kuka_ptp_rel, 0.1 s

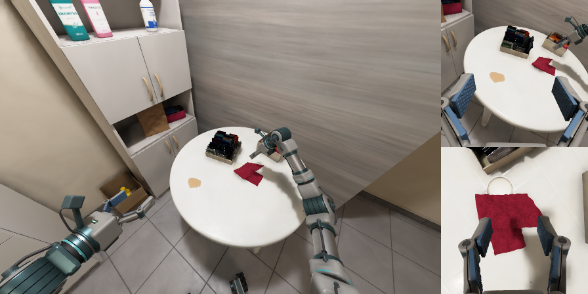R joints 77 43 -32 72 -117 94 -10, 689 -384 160, 40 19 -90, 39 -92 -2, 60. L joints 73 49 -16 143 68 -81 -130, 458 144 379, 76 -57 -30, -53 -82 21, 96. Torso joints 197. Base. Head -17 44. Camera 195 -24 778, 68 -20 -70, -28 -96 0

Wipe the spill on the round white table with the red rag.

R: PTP_REL {A1 0.19, A2 -0.11, A3 -0.25, A4 -0.54, A5 -0.15, A6 0.15, A7 -0.35}
